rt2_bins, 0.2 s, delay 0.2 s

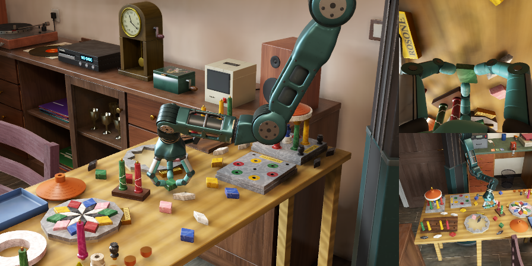R 483 -112 863, 0 -1 -100, -13 99 -1, 36, tips 0 -28 136, 23 13 136, -22 13 136. Base. Camera 326 1380 1615, 4 -93 -37, -100 -5 0

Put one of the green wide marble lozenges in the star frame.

0 135 101 136 129 129 153 218 128 130 127 126 126 127 129 127 127 128 128 128
